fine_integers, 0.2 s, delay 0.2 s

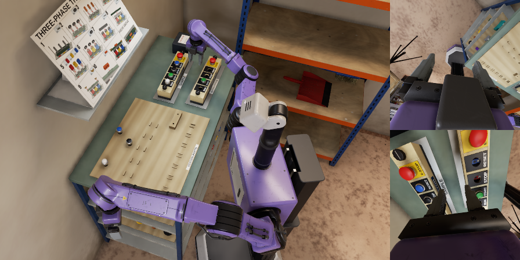R 199 -755 149, 0 0 -100, -87 50 0, 46. L 564 160 320, 0 0 -100, 0 -100 0, 94. Base. Camera 389 601 1397, -9 -58 -81, -99 11 3
19865,-75530,14906,15714,-27195,67,4623,56398,15973,32040,-31403,-7,-6,9400,0,0,0

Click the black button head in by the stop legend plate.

28505,-65754,14638,15890,-27079,85,4623,56418,16036,32017,-31414,-6,-3,9400,-1,0,0
